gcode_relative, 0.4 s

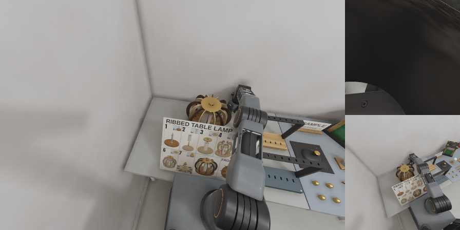R 676 -136 15, 0 0 -100, 55 -83 0, 28. Base. Camera 14 179 737, 61 10 -79, 17 -99 0

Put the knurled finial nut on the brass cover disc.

G91 G1 X0.0 Y0.0 Z2.9 A0.0 B0.0 C0.0 S20.6
